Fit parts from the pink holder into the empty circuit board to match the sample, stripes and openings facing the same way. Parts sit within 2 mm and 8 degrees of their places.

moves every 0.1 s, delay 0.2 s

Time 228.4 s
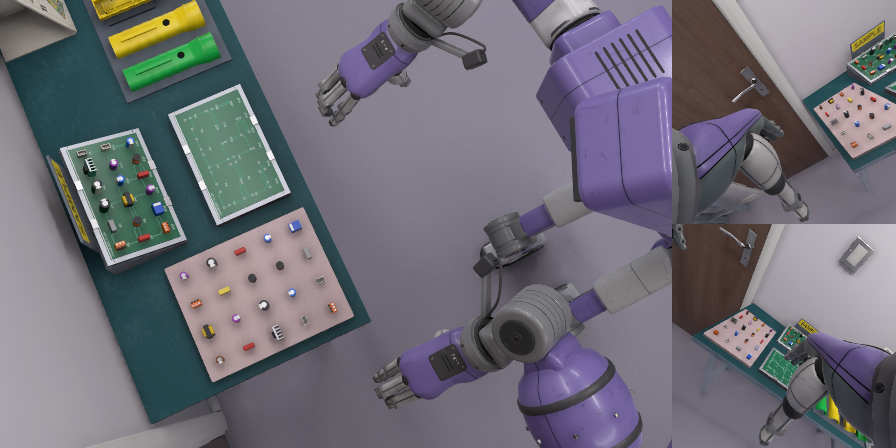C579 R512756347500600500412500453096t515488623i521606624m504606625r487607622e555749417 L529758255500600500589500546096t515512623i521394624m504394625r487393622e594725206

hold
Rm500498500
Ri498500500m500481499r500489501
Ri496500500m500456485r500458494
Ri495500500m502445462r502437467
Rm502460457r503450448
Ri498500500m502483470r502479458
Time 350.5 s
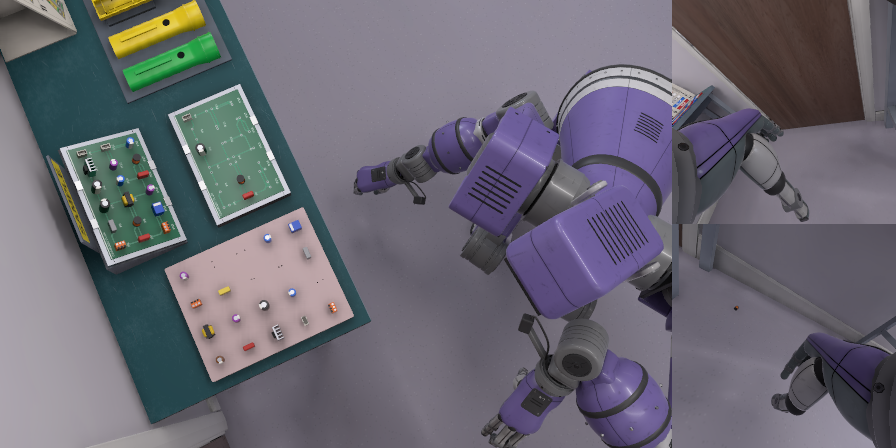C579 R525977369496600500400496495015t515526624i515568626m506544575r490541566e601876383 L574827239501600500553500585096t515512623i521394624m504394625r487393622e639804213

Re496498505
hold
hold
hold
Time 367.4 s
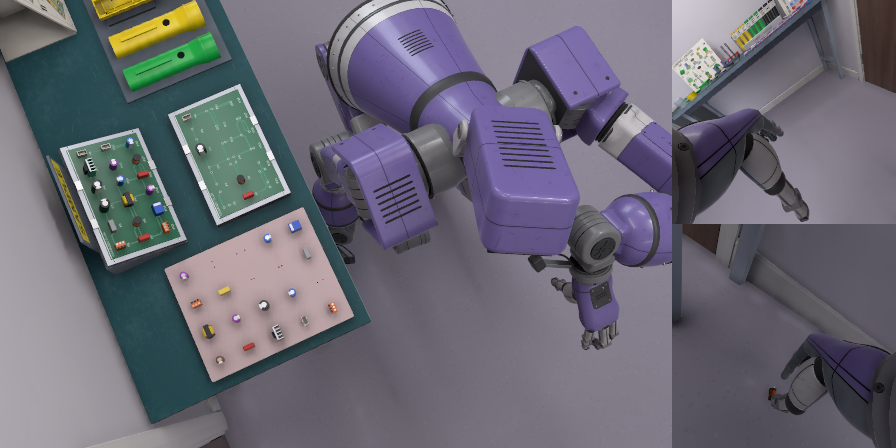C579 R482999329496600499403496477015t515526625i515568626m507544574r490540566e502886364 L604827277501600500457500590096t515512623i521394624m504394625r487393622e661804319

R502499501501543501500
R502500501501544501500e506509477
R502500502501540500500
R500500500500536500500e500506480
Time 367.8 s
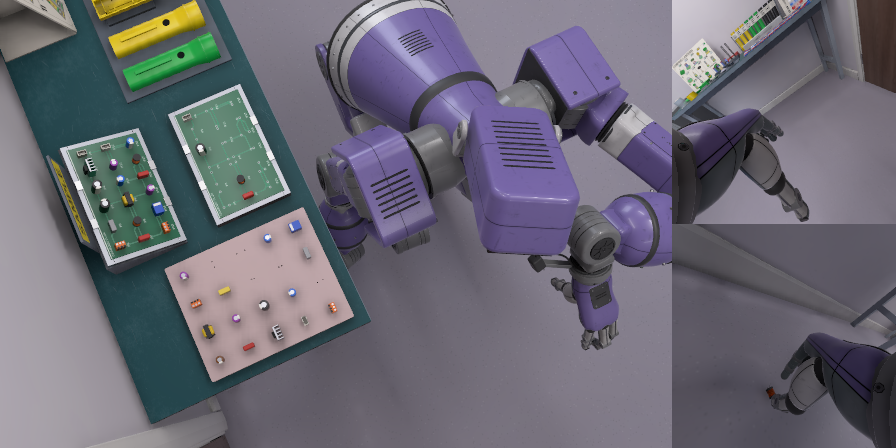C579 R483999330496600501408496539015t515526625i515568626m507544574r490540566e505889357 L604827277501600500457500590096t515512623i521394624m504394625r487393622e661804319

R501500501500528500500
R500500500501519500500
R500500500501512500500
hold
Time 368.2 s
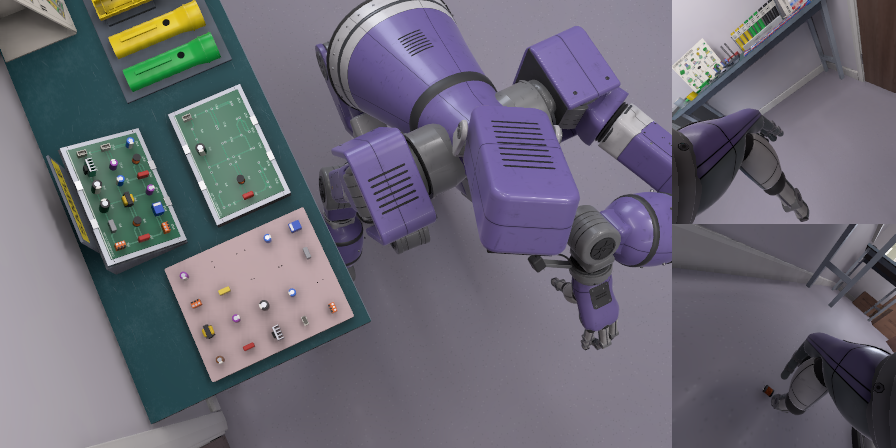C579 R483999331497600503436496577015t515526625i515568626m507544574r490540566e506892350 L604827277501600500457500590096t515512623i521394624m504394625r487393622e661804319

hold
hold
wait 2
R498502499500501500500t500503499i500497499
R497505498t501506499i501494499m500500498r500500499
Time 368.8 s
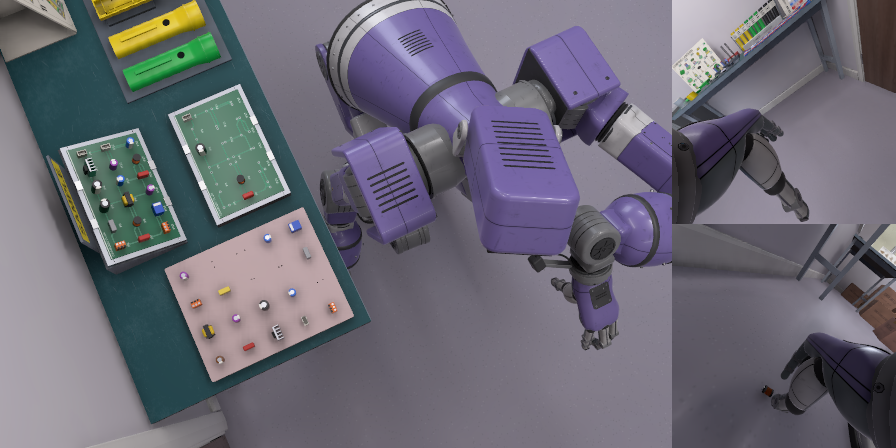C579 R483999331498600504442496581015t515526625i515568626m507544574r490540566e507892348 L604827277501600500457500590096t515512623i521394624m504394625r487393622e661804319

R496510497t500501500i500498500m499500500r500500501
R497513498t500503499i500497499m500500499r500500499
R498512499t500500501i500501500m500500501r500500501
R499510499t500502500i500497500r500500499
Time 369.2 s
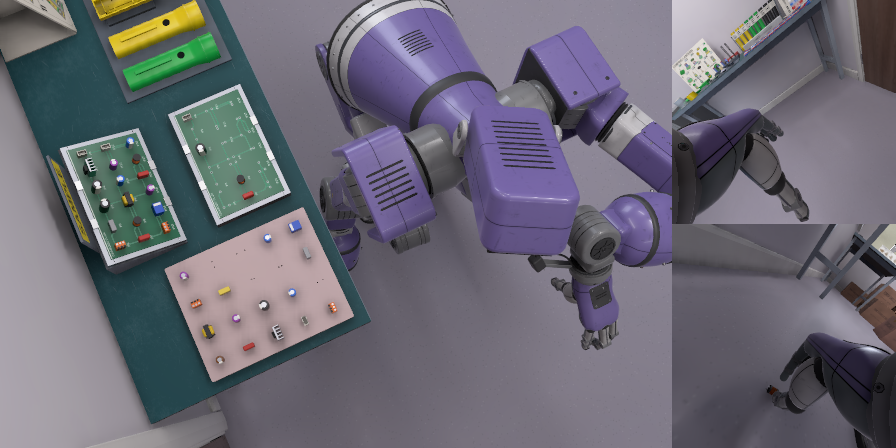C579 R482999330498600504442496582010t515529624i515564625m506544573r490540566e507893342 L604827277501600500457500590096t515512623i521394624m504394625r487393622e661804319

R500507500t500502500m500500498r500500498
R501505500t500499500i500501500m500500501r500500501
R500504500m500500501
hold
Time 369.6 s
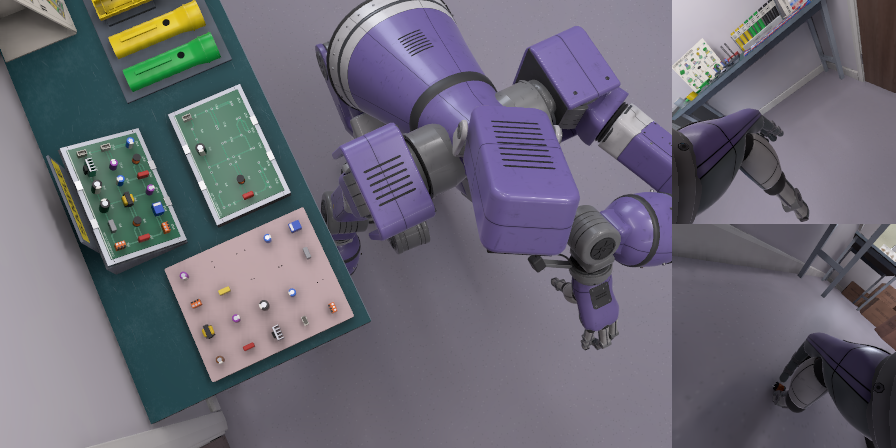C579 R482999330498600504442496581007t515531624i515562625m506544573r490540564e507894337 L604827277501600500457500590096t515512623i521394624m504394625r487393622e661804319

R500501500
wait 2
Rt500502500i499499500
Rt500504500i500497500
hold
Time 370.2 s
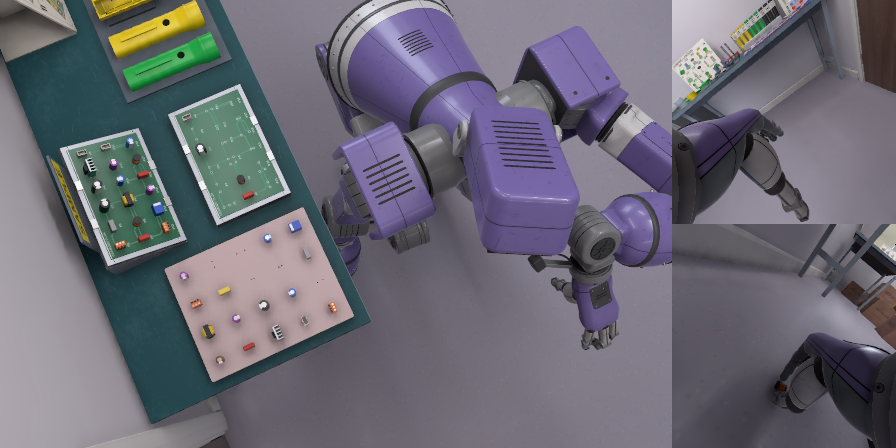C579 R482999329498600503442496582009t515530624i516564625m506544574r490540566e508894335 L604827277501600500457500590096t515512623i521394624m504394625r487393622e661804319

Rt500504500i500496500
Rt500505500i500497500
Ri500496500
Rt500506500i500496501
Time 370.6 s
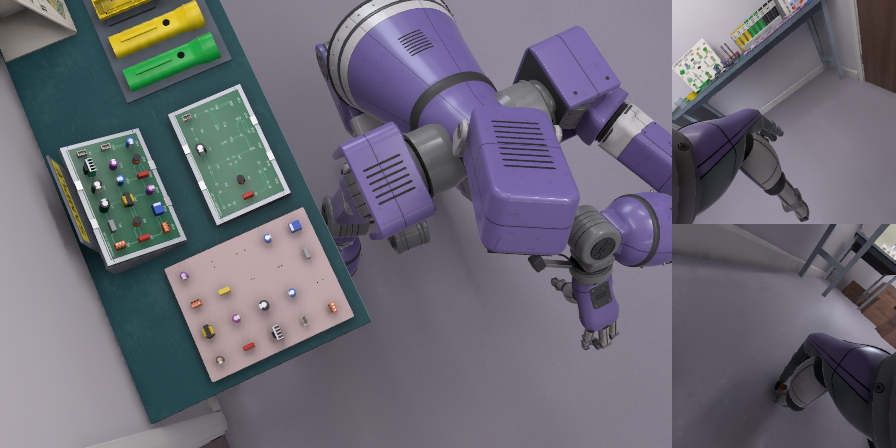C579 R482999329498600503442496581005t514532625i516560625m506544574r490540566e508894335 L604827277501600500457500590096t515512623i521394624m504394625r487393622e661804319

Rt501507499i501496500
Rt501504499i500499500
Rt501507498i501496498m500500499r500500498
Rm500500497r500500497
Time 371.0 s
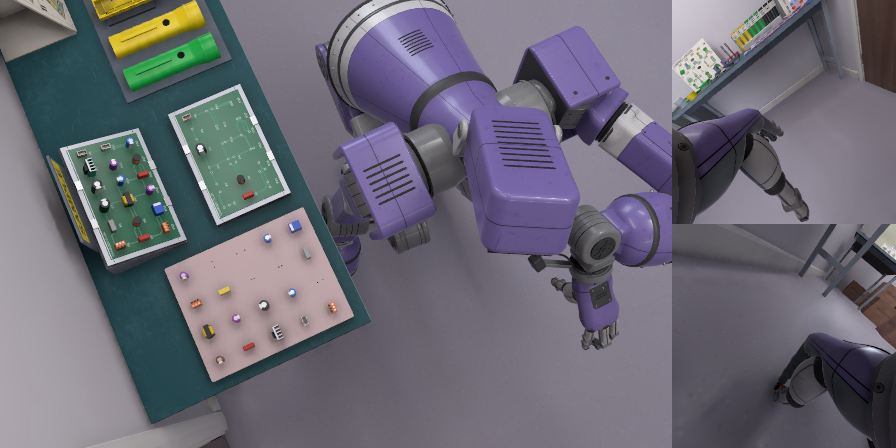C579 R482999329498600503442496581003t514533625i516558626m506544574r490540566e508894335 L604827277501600500457500590096t515512623i521394624m504394625r487393622e661804319

Rt501508498i501496499r500500497
Rm500500497r500500497
Rm500500498
Ri500496499m500500498
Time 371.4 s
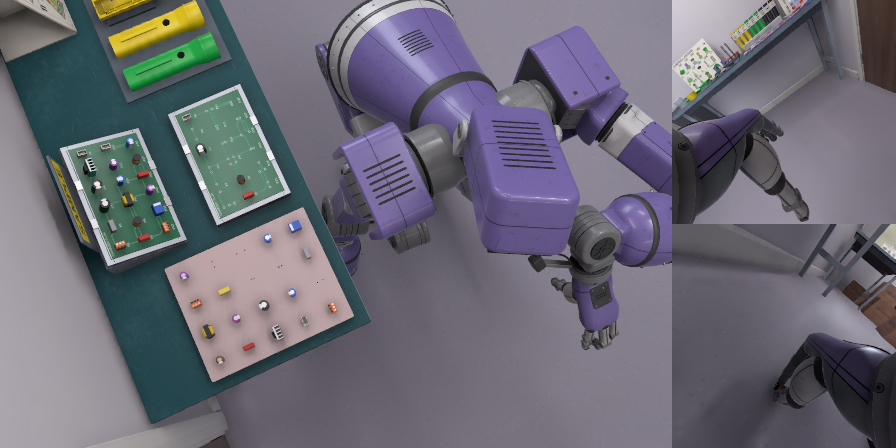C579 R482999329498600503442496581003t515533625i516557626m506544572r490540563e508894335 L604827277501600500457500590096t515512623i521394624m504394625r487393622e661804319

hold
hold
R499500502
R499498502
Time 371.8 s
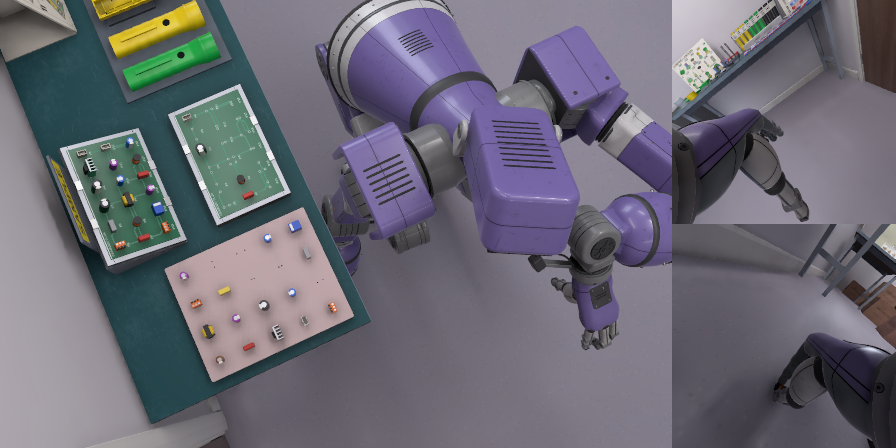C579 R482999329498600503442496581003t515533625i516557626m507544569r490540562e508894335 L604827277501600500457500590096t515512623i521394624m504394625r487393622e661804319

R500494501
R500491500
R500488500
R500487500
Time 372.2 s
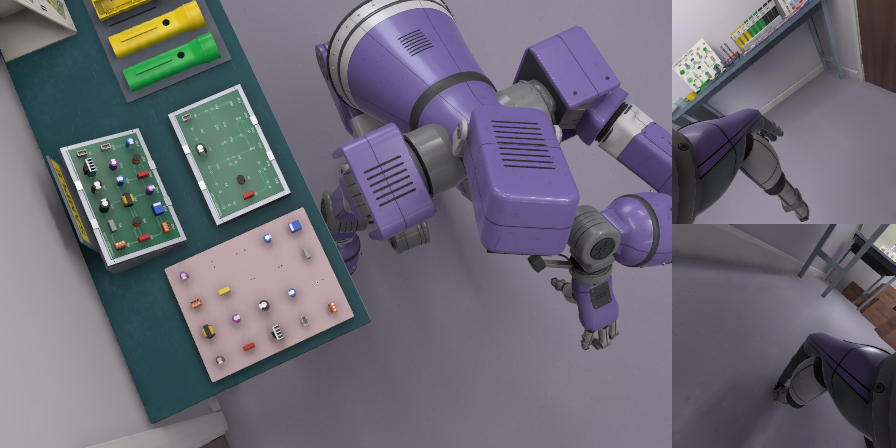C579 R482999329498600504442496582002t515534625i516557626m507544569r490540562e507894337 L604827277501600500457500590096t515512623i521394624m504394625r487393622e661804319

R500487501
R500489500
R500492500
R500496500
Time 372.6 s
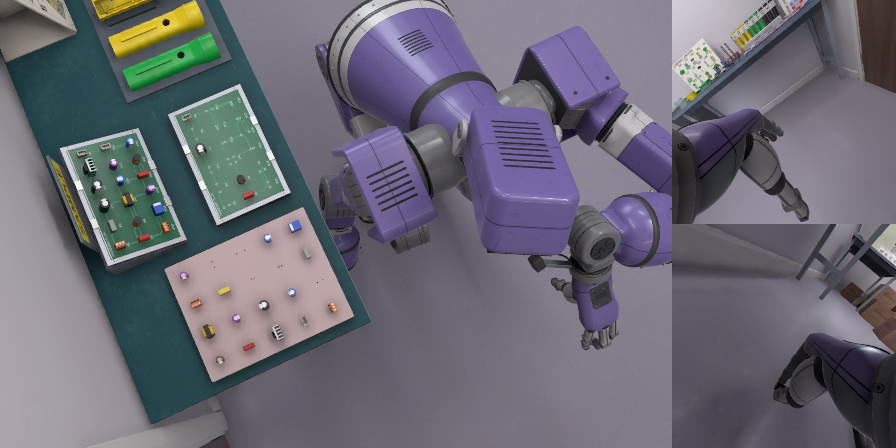C579 R482999329498600504442496582002t515534625i516558626m507544569r490540562e506893345 L604827277501600500457500590096t515512623i521394624m504394625r487393622e661804319

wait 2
R500500500
B501501498
B502504493
B503508487
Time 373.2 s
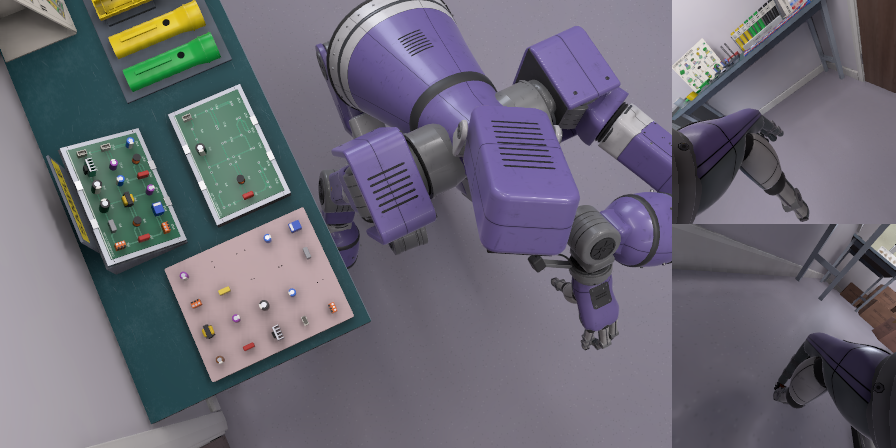C579 R482999330498600504442496582002t515534625i516558626m507544569r490540562e506892348 L604827277501600500457500590096t515512623i521394624m504394625r487393622e661804319

B504513482
B506516478
B508519472
B509521467
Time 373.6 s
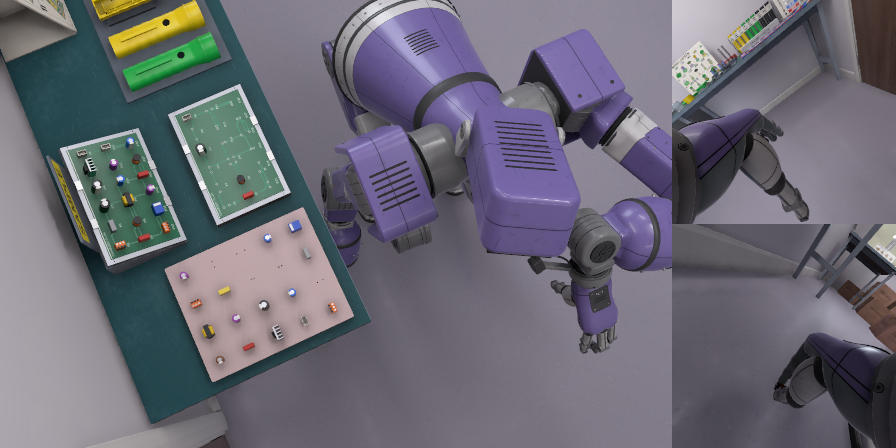C579 R483999332498600504445496583002t515534625i516558626m507544569r490540562e508892350 L603827276501600500460500592096t515512623i521394624m504394625r487393622e662804315

B510524463
B511527459
B513530455
B514531452
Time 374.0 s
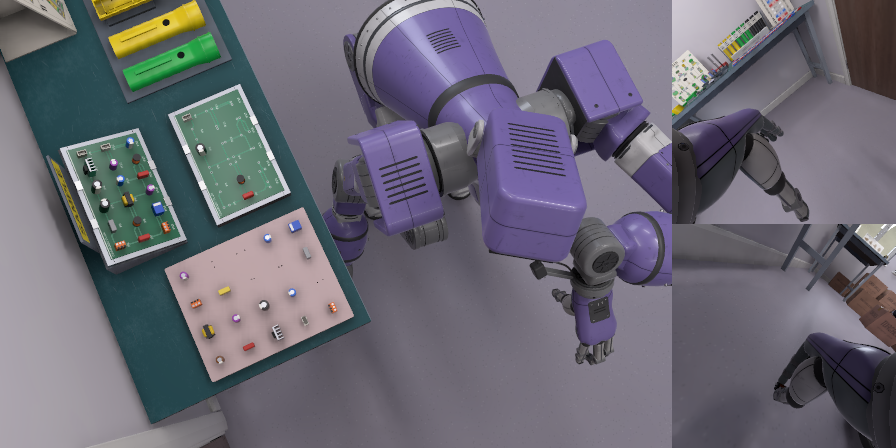C579 R488999338498600504453496588002t515534625i516558626m507544569r490540562e514892353 L602827271501600500468500595096t515512623i521394624m504394625r487393622e664804305

B515533449
B515535446
B515537445
B516538443
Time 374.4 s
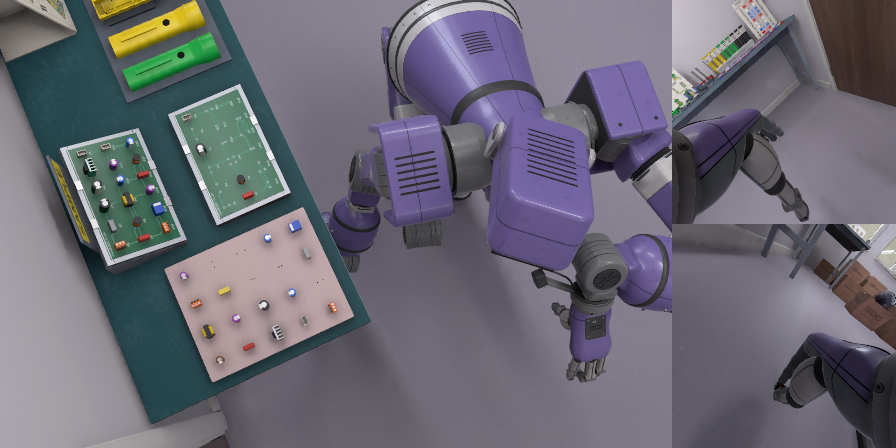C579 R496999347499600504466496594002t515534625i516558626m507544569r490540562e524892358 L600827264501600500482500598096t515512623i521394624m504394625r487393622e666804289

B517539440
B518539439
B518539439
B518540439
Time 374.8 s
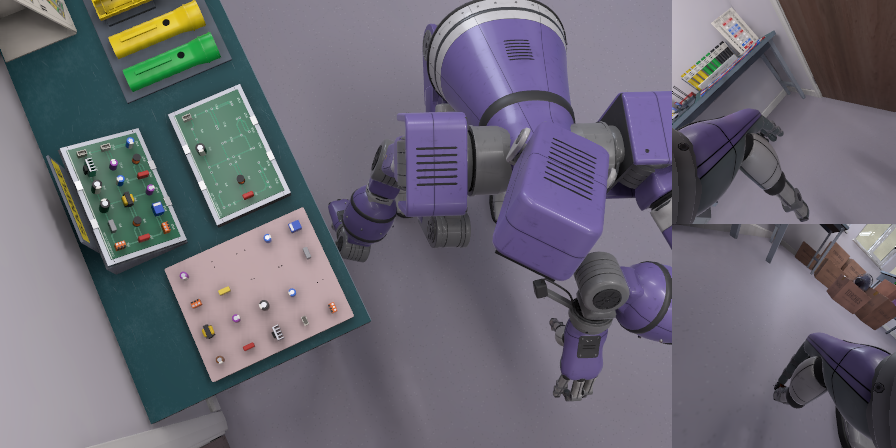C579 R507999356499600504482496598002t515534625i516558626m507544569r490540562e537892363 L596827257501600500499500600096t515512623i521394624m504394625r487393622e665804271

B517540439
B517538442
B517537442
B516536445
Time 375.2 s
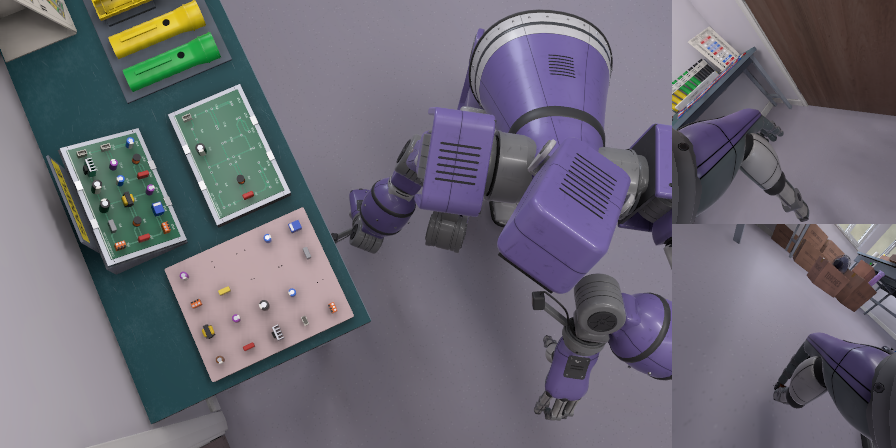C579 R520999363500600504500496600002t515534625i516558626m507544569r490540562e550892364 L590827250501600500517500599096t515512623i521394624m504394625r487393622e661804251

B515534448
B514533450
B513531452
B512528457
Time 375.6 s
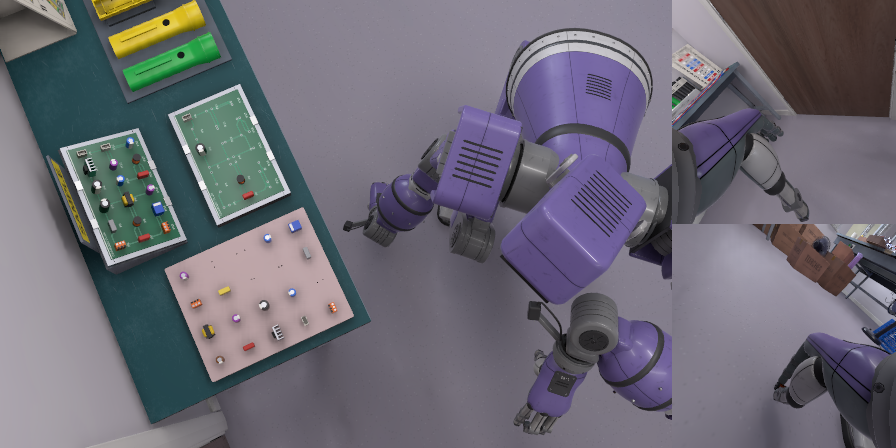C579 R533999368501600504516496599002t515534625i516558626m507544569r490540562e563892364 L584827245501600500532500595096t515512623i521394624m504394625r487393622e653804234

B511526461
B509523465
B508520469
B507517474
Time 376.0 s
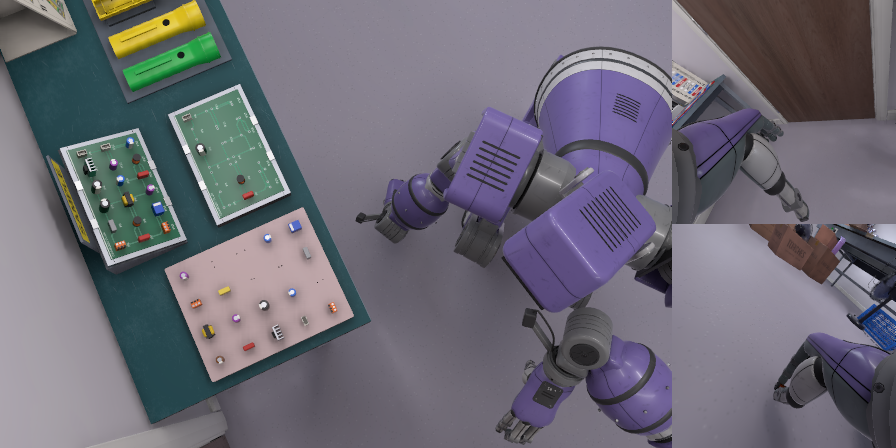C579 R544999370501600504529496596002t515534625i516558626m507544569r490540562e573892362 L578827241501600500545500589096t515512623i521394624m504394625r487393622e646804222

B506514479
B504510485
B502507489
hold
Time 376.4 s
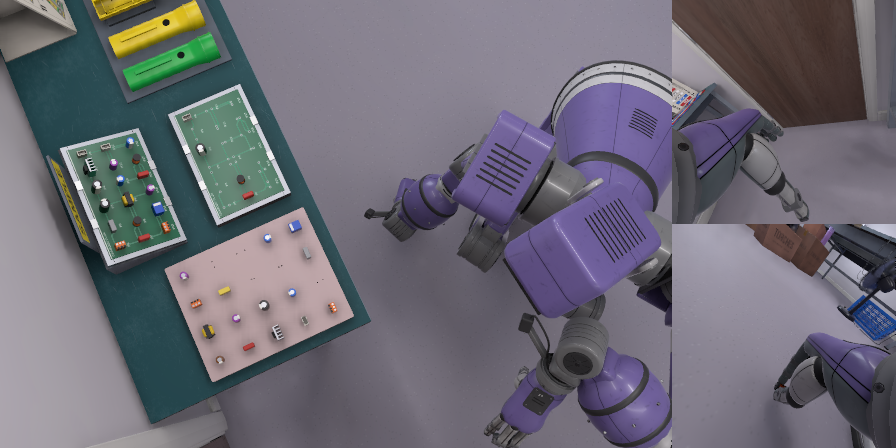C579 R550999370502600504536496593002t515534625i516558626m507544569r490540562e579892360 L574827240501600500552500586096t515512623i521394624m504394625r487393622e640804215

hold
hold
hold
hold
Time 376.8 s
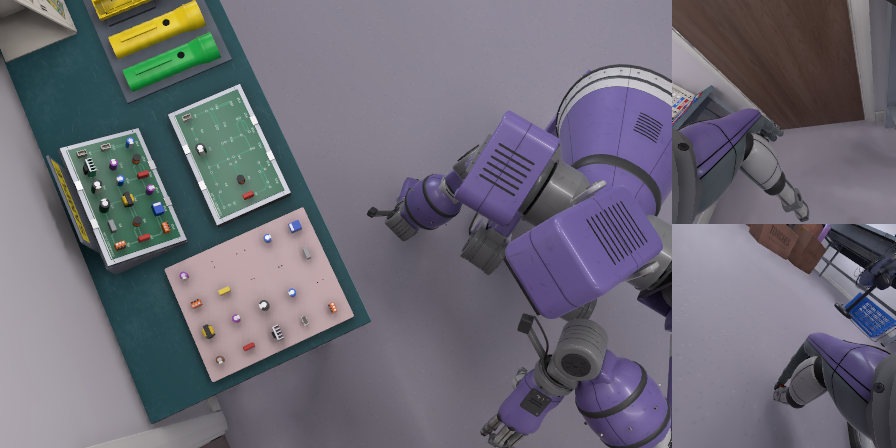C579 R552999371502600504538496592002t515534625i516558626m507544569r490540562e581892360 L573827240501600500553500585096t515512623i521394624m504394625r487393622e639804213

R500499500 L500499500
R500496500e503497499 L500496500e501495501
R501491500e505493498 L500491500e502490502
R500486500e506489498 L500486501e502487502
R500482500e506486499 L500481501e502484503
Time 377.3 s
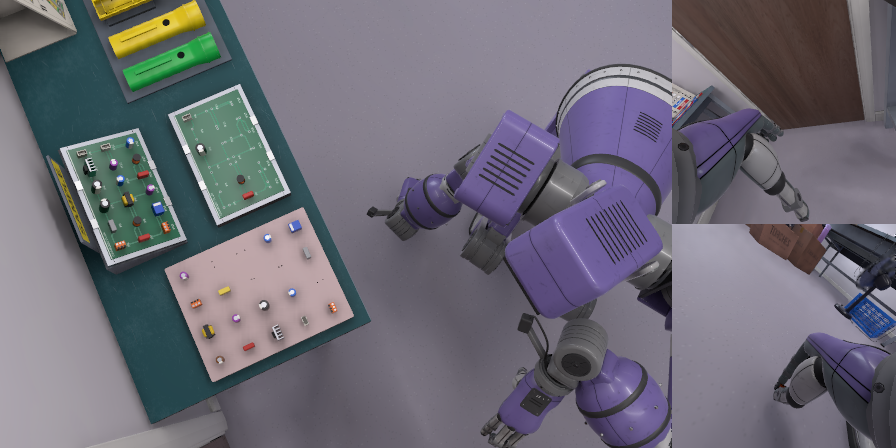C579 R552999371502600504538496592002t515534625i516558626m507544569r490540562e581892360 L573826240501600500553500585096t515512623i521394624m504394625r487393622e639804213

R500479500e507483500 L501477500e502481504
R499475499e509481501 L501473500e502479505
R499473499e509480502 L500473501e501479505
R500477499e506480500 L500476501e501481505
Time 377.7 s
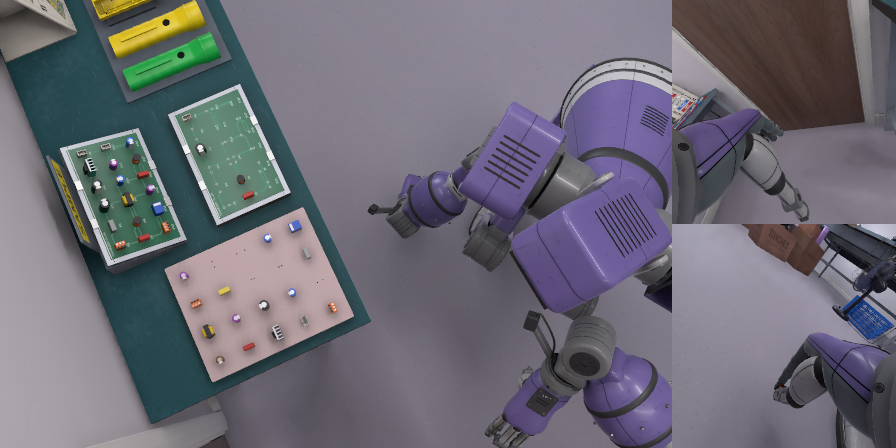C579 R552990371502600504538496592002t515534625i516558626m507544569r490540562e584886360 L574817240501600500553500585096t515512623i521394624m504394625r487393622e640797215

R500479499e502480499 L500478500499500500500e502482505
R499479499e501479499 L500479500e502482505
R499479499e501479499 L500479501e502482505
R500480499499500500500e501479499 L500479500e503482505
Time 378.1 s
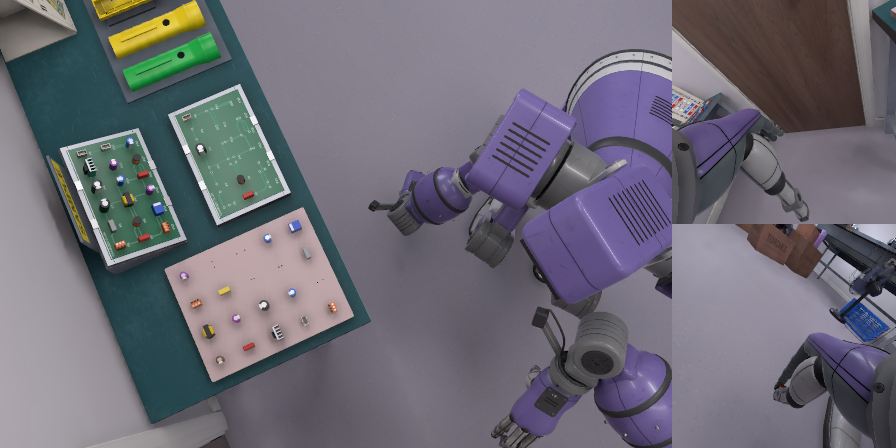C579 R552980370502600504538496592002t515534625i516558626m507544569r490540562e587877360 L573806240501600499553501585096t515512623i521394624m504394625r487393622e641788217

R500480499e500478499 L500480500e503483505
R500479500e500478499 L500479500e503482505
R499479500e499478498 L500478500e503481505
R500480500e498478498 L500479500e504482505
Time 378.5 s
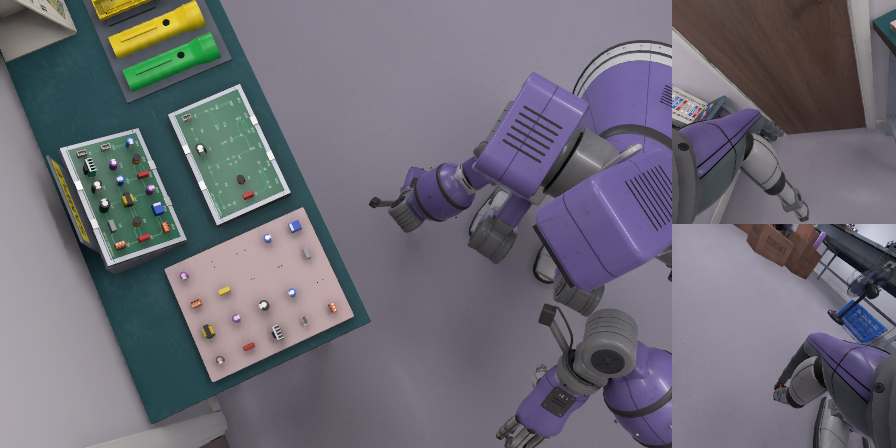C579 R551972370502600503538497592002t515534625i516558626m507544569r490540562e587869360 L574798240501600499553500585096t515512623i521394624m504394625r487393622e641781219

R500479500e499478499 L500479500e503482505
R500479500e499478499 L500480500e503482505
R501479500e499478499 L500479500e503482505
R500480500e498478499 L500480500e503482505
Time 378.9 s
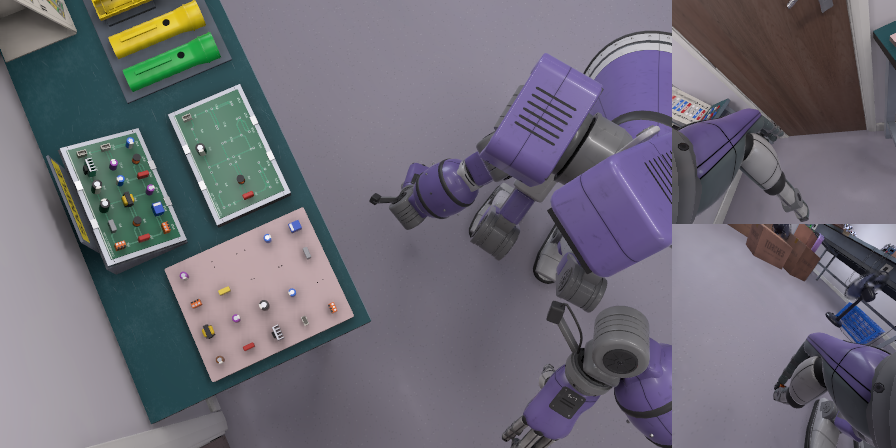C579 R551961370502600503538497592002t515534625i516558626m507544569r490540562e586857359 L574787240501600499553501585096t515512623i521394624m504394625r487393622e643770222

R500479500e499478500 L500479500e502482505
R500480500e498479499 L500481500e502483505
R500480500e499479499 L500481500e502484505
R500479500e499479499 L500480499e502484505
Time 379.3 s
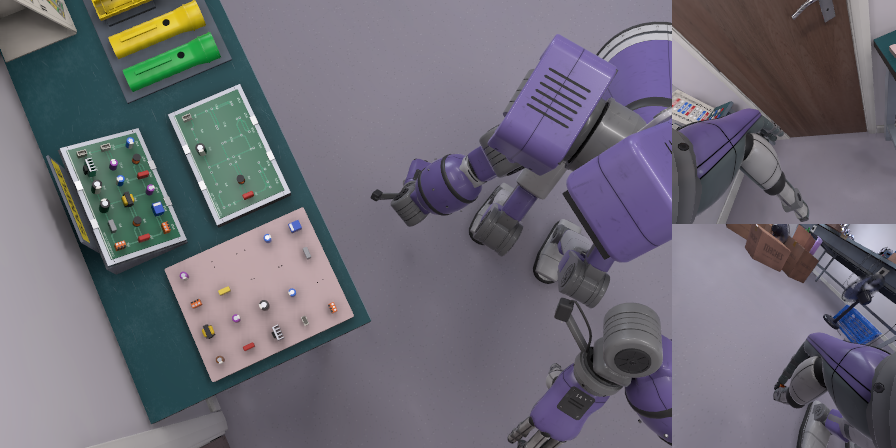C579 R551954370502600503538497592002t515534625i516558626m507544569r490540562e586850359 L574780240501600499553501585096t515512623i521394624m504394625r487393622e644765224

R500480500e498478499 L500480499e502483504
R500480500e498479499 L500480500e502483504
R500478500e500479500 L499479500e500483504
R501478501501500500500e501478500 L499478500e500484505
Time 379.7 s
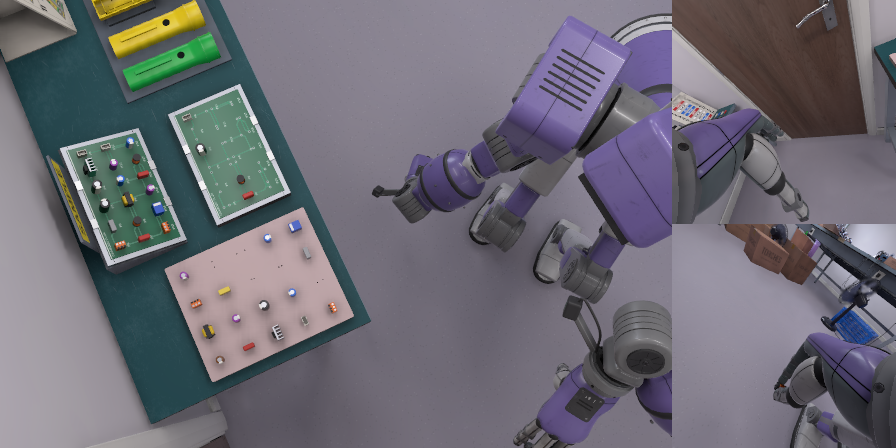C579 R551945370502600503538497592002t515534625i516558626m507544569r490540562e586841359 L574771240501600499553500585096t515512623i521394624m504394625r487393622e644757226

R501479501e500479500 L500479499e500485504
R500480501e500480500 L500481499e501484504
R500482501e499481499 L500484500e501485503
R501486501e495481497 L500487500e502486503
